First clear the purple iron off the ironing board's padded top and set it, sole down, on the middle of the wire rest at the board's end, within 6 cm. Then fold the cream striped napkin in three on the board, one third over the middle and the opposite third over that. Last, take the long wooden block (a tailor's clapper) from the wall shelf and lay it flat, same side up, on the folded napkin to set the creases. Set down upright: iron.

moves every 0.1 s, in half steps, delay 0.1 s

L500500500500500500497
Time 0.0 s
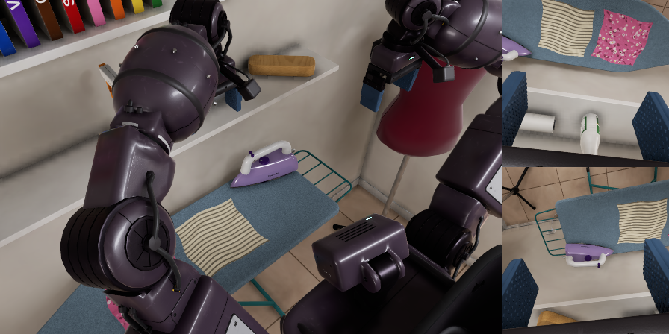C547 R563614404500600500423500437094e638611413 L476613390501600500422500437094e459591308

R496508505501504502500 L498512501500496500500
R490522514500512504500e501516516 L496528500500488500491
R480546529500522507500e500532533 L488558500500474500500
R470568547499534513500e502546544 L480584503500462500493
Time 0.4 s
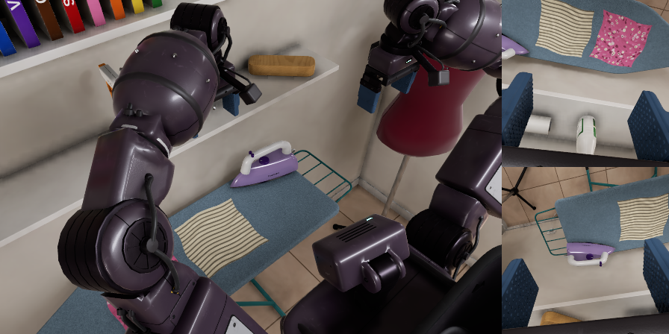C547 R561618407497600501418498443094e638614416 L476619390500600500428500431085e458591307

R462582557500542514500e508548540 L476604503500454500500e466514488
R460586560499544517497 L477610500500450500493e461520494
R459588559502544518500 L477612498500448500500e467518497
R459588559502546518500 L477612500500448500493
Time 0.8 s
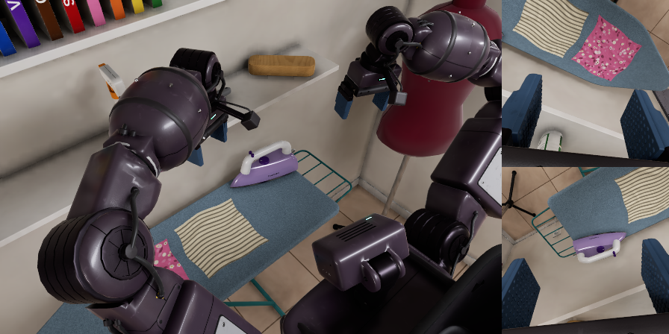C547 R553635418486599502406488469091e640622422 L471640390500600500455500411071e452594305

R462588559502546518500 L478612502500448500500
R460588560500546519500 L478614502500450500493
R460590560500546519500 L477614500500450500500e470524516
R460590560500546519500 L477612500502450499493e468528520
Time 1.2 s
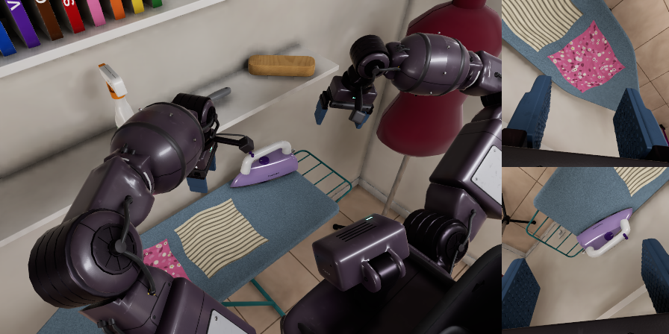C547 R545652431476597509403476500091e641627426 L467663390500600499488499401057e447598308

R460588560503544520500 L477612500502448499500
R459588563504544521497 L477612500500448500493
R459588563503544524500e485508514 L477612500500450500500
R459588563503544524500 L478612502501450502493e481530538
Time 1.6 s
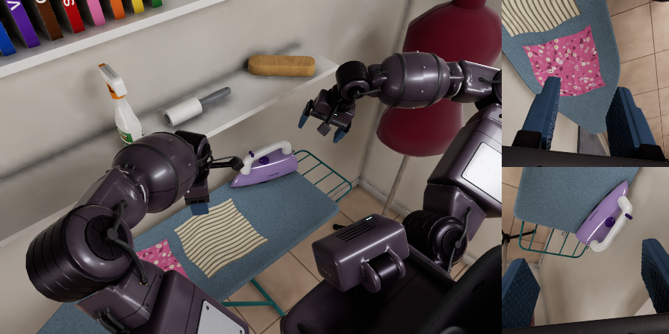C547 R537670443467592518412462529091e639630429 L462686390501600500524500403043e444602314

R460588560505544523500 L477612500501448502500e477538543
R459588563505544523500 L477612500500448500493e468548543
R459588563506544525500 L477612500500450500500e462556541
R462586564504544526497 L477610500500452500497e464558541
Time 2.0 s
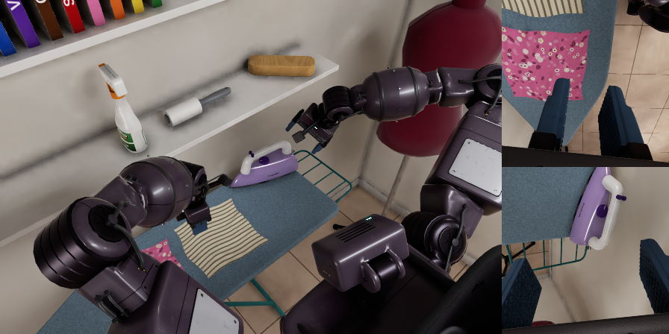C547 R529687455460586532432449552088e632631434 L458708390500600500556500417029e438612322

R461586562503542524500 L481592500500458500500e473550536
R463584561505542523500 L487568501501468502500e481538526
R469572552504536518500 L494538501501482502500e487524513
R479552539504528514500 L497516499
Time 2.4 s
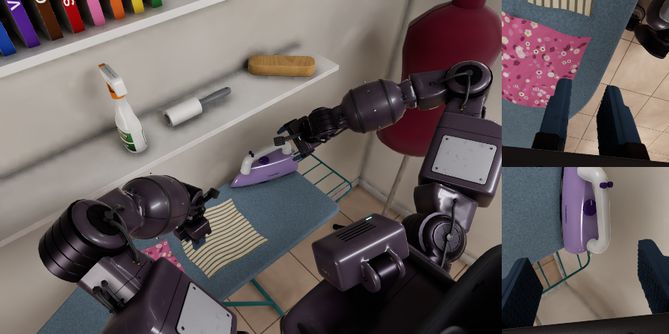C547 R522704467458579545457439567085e621634441 L455723390500600500573500432026e433620328

R486528523504516510500
hold
R499502503 L500500500
hold
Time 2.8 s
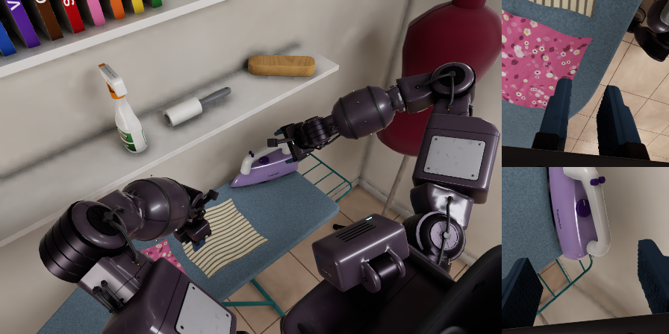C547 R520707470458576549465436569085e618636443 L455724390500600500574500432026e433620328

hold
R500502500e504508502 L500502500
R498514501e513542513 L500512500e477530493
R498534501497500499500e520584525 L500530500499498498500e454564491
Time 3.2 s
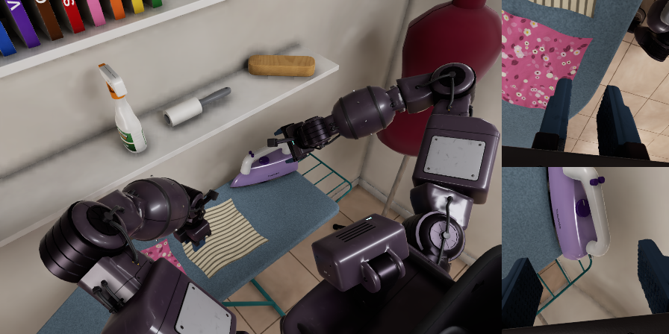C547 R520708470458576550465436568085e618638444 L455724390500600500574500432026e432622328

R499554506e522612531 L497552502e441590492
R496562505497500499500e519618531 L496562505499500498500e440602498
R499562503499500498500e514612529 L499562503e441606499
R500554500e510600524 L500556500499500498500e443598500
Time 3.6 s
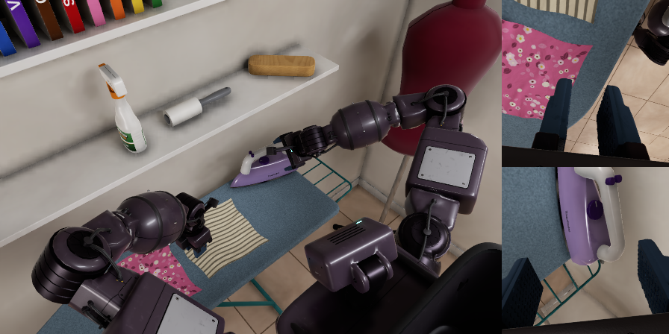C547 R520720471459578548464438570085e622661450 L455736391501600499574499433026e420642327

R500548500e509588522 L500550500e449592501
R500548500e508586521 L502548499e449596501
R500542500e507580519 L502542499e451594500
R500536500e506574517 L500536500e451596500
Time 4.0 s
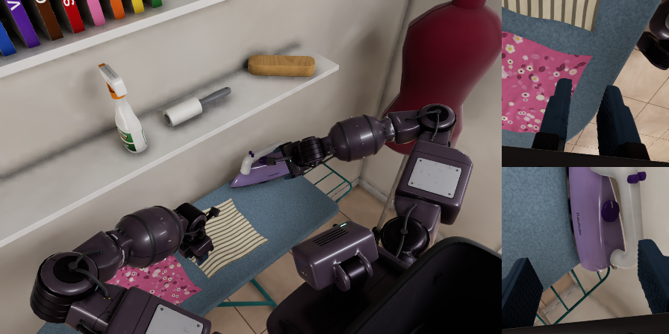C547 R520730471459578548464438570085e624678454 L455746391501600499574498433026e409661327

R501524497501500502500e508570516 L501528497501500502500e450600499
R502512499504500502500e510562512 Le453596496
R502496499e508538505 L500500500502500503500e471564495
L502492499e490526495
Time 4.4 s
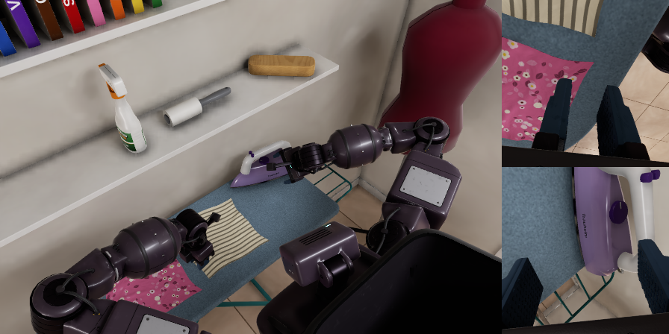C547 R520733471459577549464437569085e625690457 L454749391500600499574499433026e401679327

hold
hold
hold
R487510520496502498500
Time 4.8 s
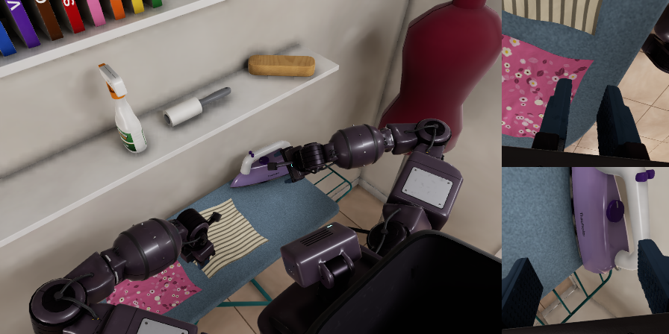C547 R520733470459577549464437569085e625690456 L454749391500600500574500433026e401679327

R477506535495502496500
R461514562491500494500
R448524582487500491500
R442524593486500490500
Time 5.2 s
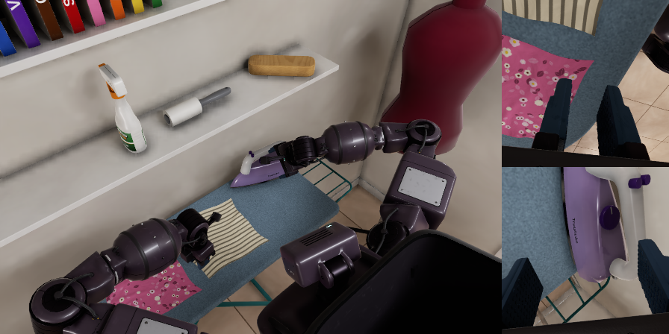C547 R513735481462581545462442572085e618695461 L455749390500600500574500433026e401679327

R445520589486500490500
R454514574490500492500
R466512555493500493500
R483506529
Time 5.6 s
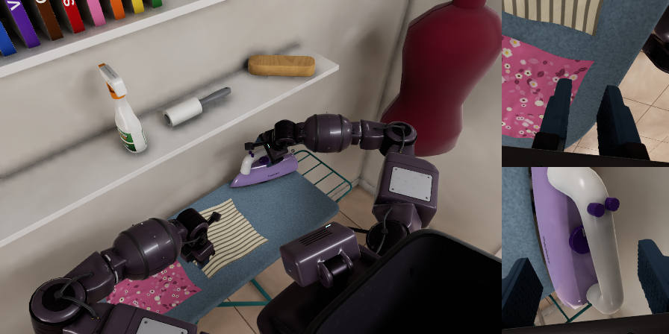C547 R503738496467586538459451576085e605700466 L455749390500600500574500433026e401679327

R495502510
hold
hold
hold
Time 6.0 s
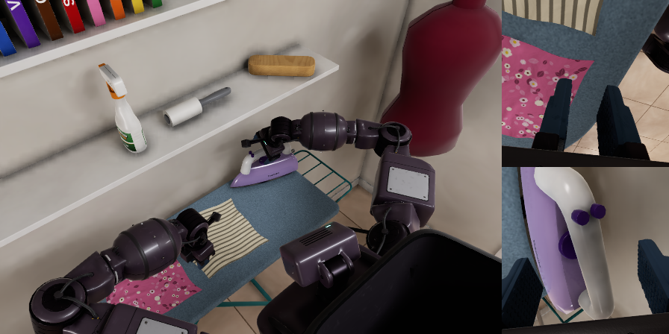C547 R503738498468587538458451577085e604701466 L455748390500600500574500433026e401679327

hold
R501506506496500498497
R503514512490500495500
R502528522484500489500
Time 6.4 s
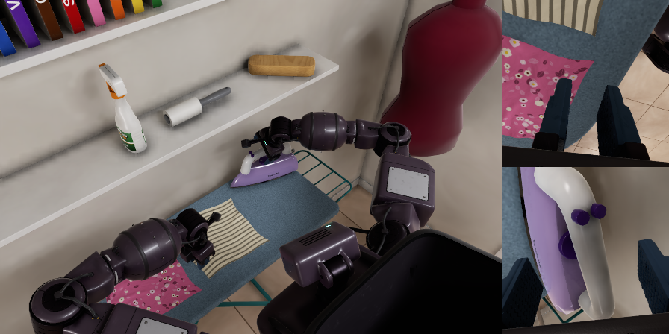C547 R503740499469588535458454578085e603701466 L455748390500600500574500433026e401679327

R504536528482500486500
R504540528485500488483
R502538525490500492480e480510506
R501532516
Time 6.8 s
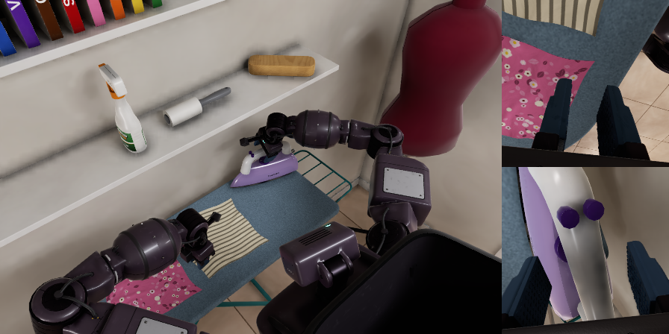C547 R503747504476594526454466582062e598704467 L455749390500600500574500433026e401679327

R497522511
R499510506
hold
hold
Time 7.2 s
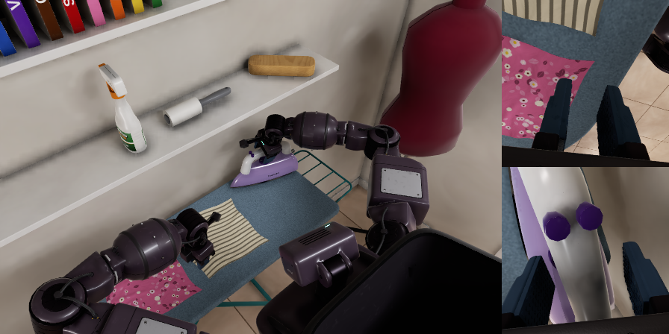C547 R503750506477594526454466582062e597705468 L455748390499600500574500433026e401679327

R500502500500502500460
R500502500500502500460
R500500500500500500460
hold
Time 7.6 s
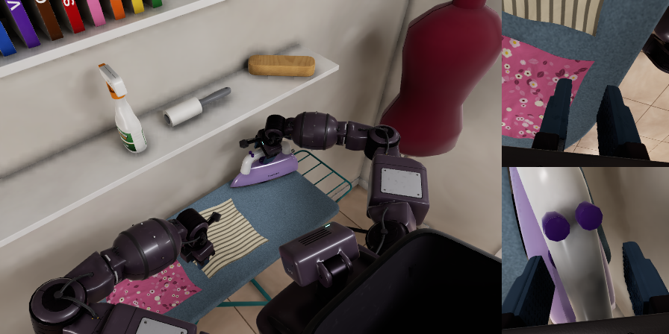C547 R503750506477594526455466583060e597705468 L455749390500600500574500433026e401679327

R500500500500500500460
R500500500500500500460
R500500500500500500469
hold
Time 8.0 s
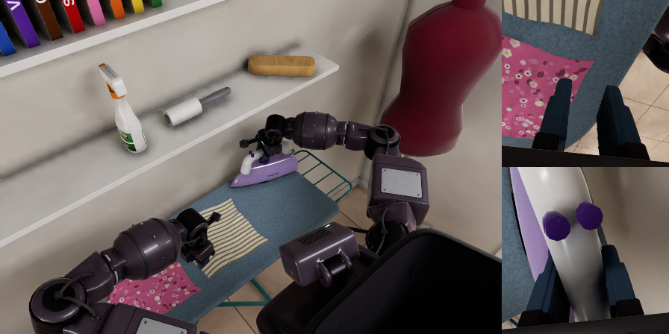C547 R503750506477594526454466582030e597705468 L455749390500600500574500433026e401679327

hold
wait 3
R502490499
R503478501
R510460501498508501500
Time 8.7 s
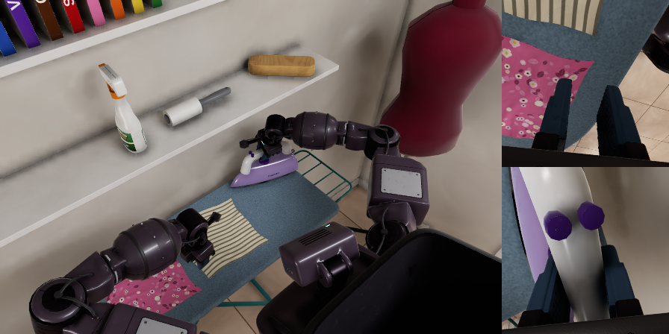C547 R503750506477594526453467582029e597705468 L455749390500600500574500433026e401679327

R522446501501514502500
R537450498503522501500
R547462496502532499500
R554478499499538498500 L500504500
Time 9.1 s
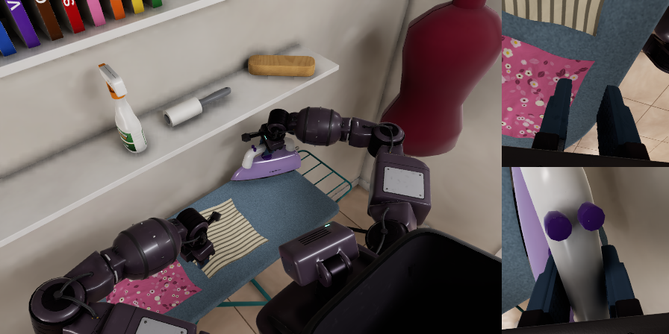C547 R508743506479594528464466587029e602701467 L455748390499600500574500433026e401679327

R558486499499540498500
R562492497499540498500
R563492496501540497500
R563494498501540497500
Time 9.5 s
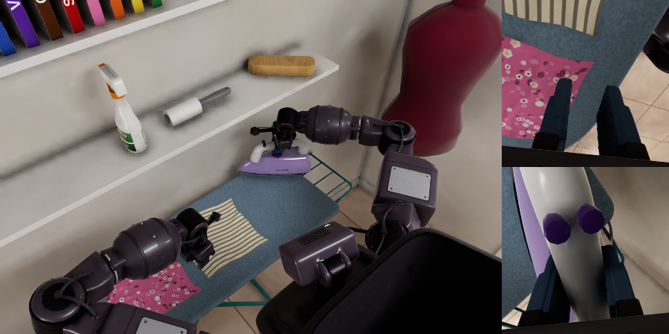C547 R520741506488594532489467594029e609698464 L455748391500600500574500433026e401679327

R562494497501540497500
R563494498499542498500
R563492496499542498500
R563492496501540497500
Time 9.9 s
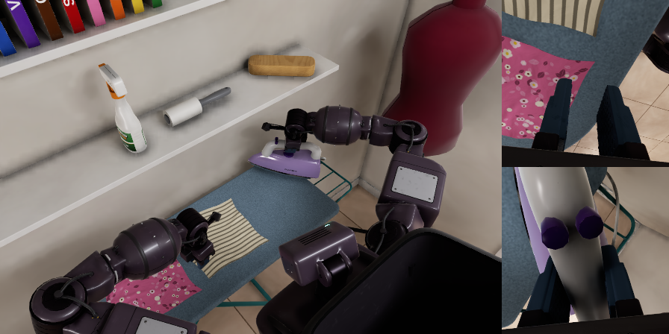C547 R532742506498594534515467593029e616696462 L455749391500600500574500433026e401679327

R563492496501540497500
R562492497501540497500
R561494495500542500500
R561492495500540500500
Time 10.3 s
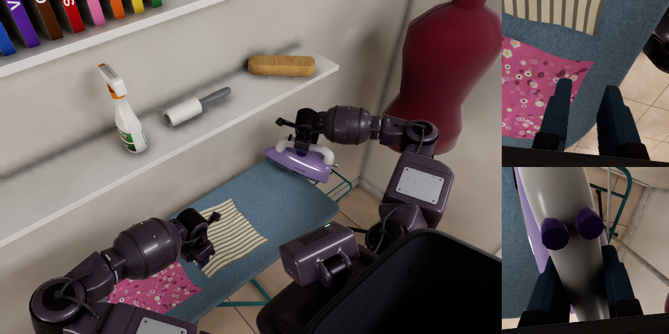C547 R544742506508594533540467585029e623693458 L455749391500600500574500433026e401679327

R561494495500540500500
R559494496501540497500
R556498495501540497500
R551506494501536497500
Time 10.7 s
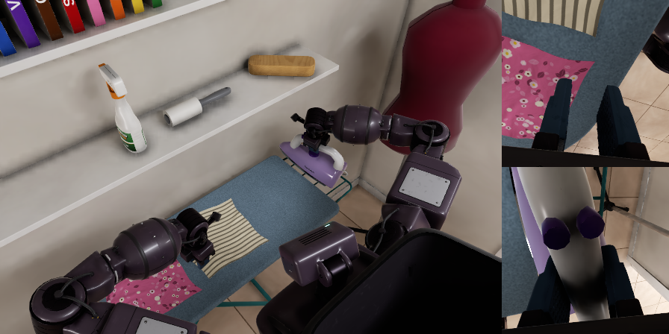C547 R556742506516594530562467571029e628691455 L455749391500600500574500433026e401679327

R543516494499530498500
R532532494499520498500
R521540496e505500497
R510538496
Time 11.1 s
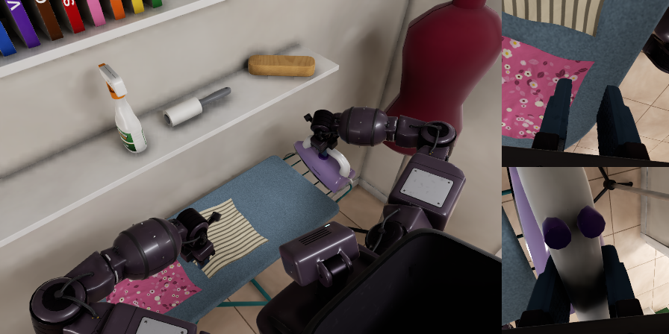C547 R564748505522594526574467558029e630691454 L455749391500600500574500433026e401679327

R504528495
R500520496
R502522496
R504520495498502501500
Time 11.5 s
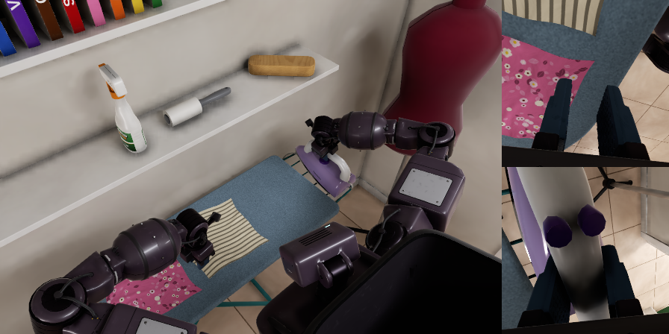C547 R564752506522594527573466559029e630692454 L455749390500600500574500433026e401679327

R505522492
R504512491
hold
hold
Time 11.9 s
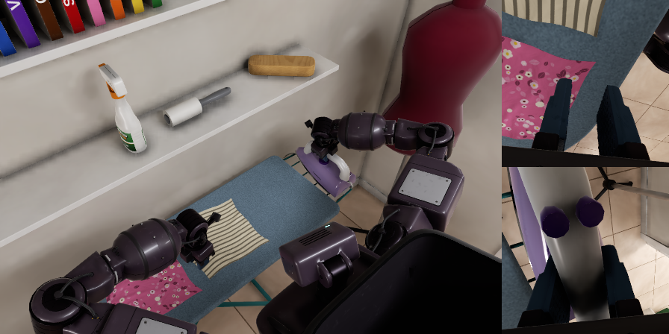C547 R564754506522594527573466559029e630692454 L455749390500600500574500433026e401679327

hold
hold
hold
R499492498500500500500
hold
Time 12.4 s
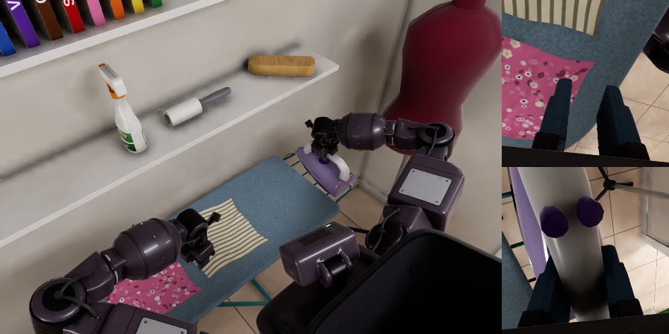C547 R564753506522594527574466559029e630692454 L455749390500600500574500433026e401679327

hold
hold
R501494497
hold
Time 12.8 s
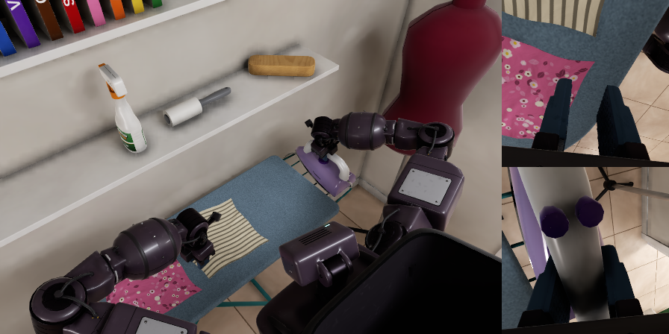C547 R564753506522594527574466558029e630692454 L455748391500600500574500433026e401679327

hold
R499492498
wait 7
R501498497500500500536
hold
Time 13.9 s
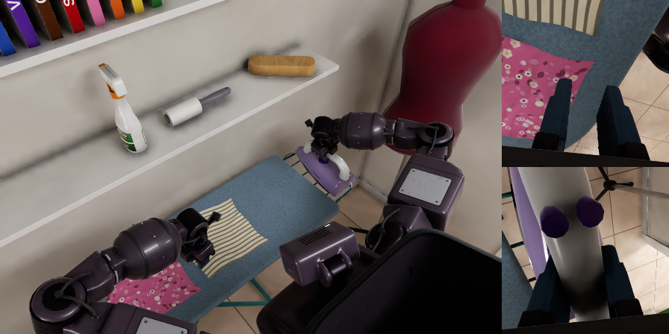C547 R564753506522594527574466559029e630692454 L455749391500600500574500433026e401679327

hold
hold
hold
hold
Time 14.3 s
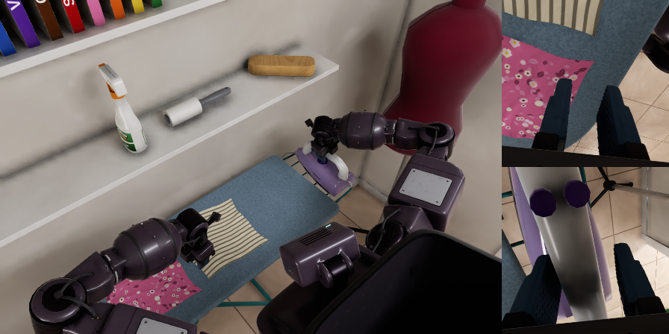C547 R564752506522594527574466559063e630692454 L455749390500600500574500433026e401679327

hold
hold
hold
R497494492498502501500
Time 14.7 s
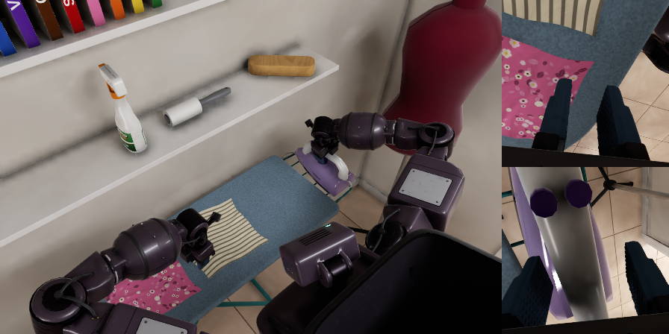C547 R564753506522594527574466559065e630692454 L455749390500600500574500433026e401679327

R495486484
R484460475500502500500
R475436468500500500497
R458432456498492501500
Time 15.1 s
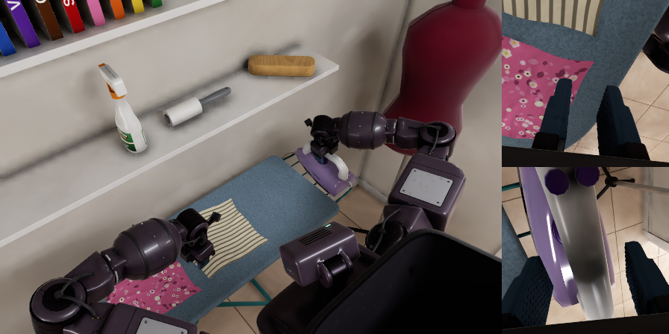C547 R562746501522594526574467558065e630690454 L455749390500600500574500433026e401679327

R447450439494480499493
R437474422492464498500
R435494411487452499488
R433504405486446500500
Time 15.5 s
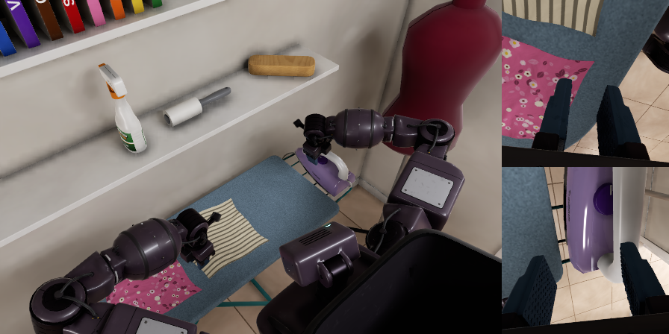C547 R550739487517595526559469574053e627689455 L455749390500600500574500433026e401679327

R435508404487444499496
R435508404487442499500e465510520
R435508404485442498495e456512523
R435510404485442498500e448516526
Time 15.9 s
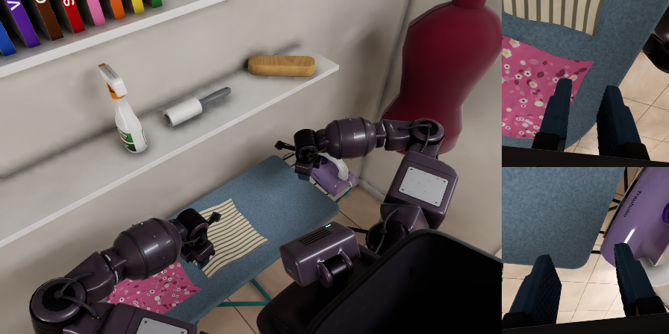C547 R537741468509597522525476594044e620692459 L455749390500600500574500433026e401679327

R433518405485440498495
R432522410486440500500
R431526413486440500496 L500500500
R431534416486444500500 L503510505
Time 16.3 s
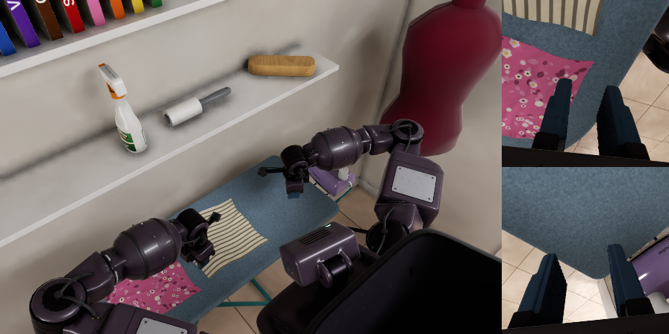C547 R524745449502599515484485598035e607698465 L455749390500600500574500433026e401679327

R430542421487446499496 L506526510
R427552428487448499500 L513546520
R426560435487448499496e408552511 L516560525502502499500
R431566439487448499500 L517568527
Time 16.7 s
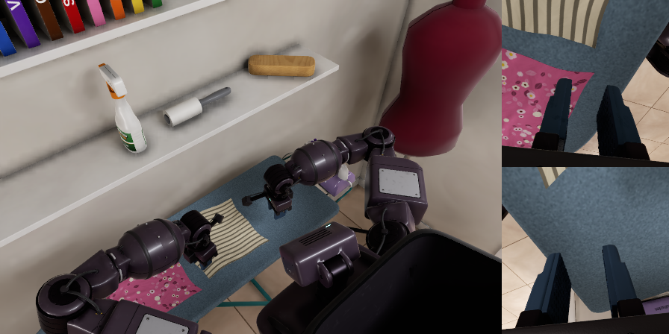C547 R510755434500600506449494586027e588709469 L457757394500600500574500433026e401684333

R437568448487450499500 L518568524
R449568456490462499500 L517562520
R461564468494478501500 L514554515
R477552479498490501500 L511542510e507520522
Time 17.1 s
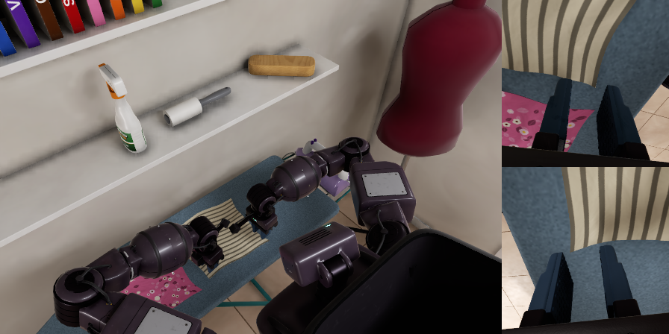C547 R499768425500600500428500569027e575720468 L460769398500600500574500432026e403692340

R485536488 L506528506
R492520495 L505514504
hold
hold
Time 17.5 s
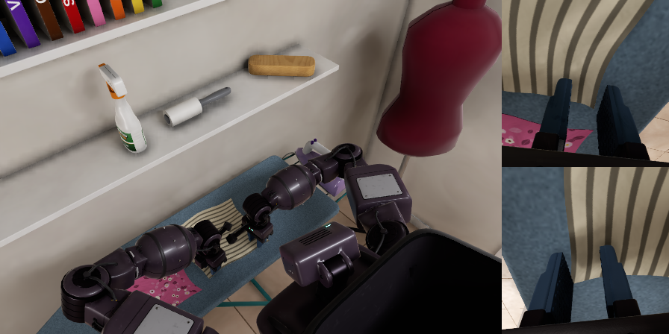C547 R497773424500600500427500568027e572723467 L461773399500600500574500432026e404694342

hold
R504504507 L499506506
R509514518500498500500 L501516516
R512520523 L501522521498498501500
R508520516499498498500 L501518513
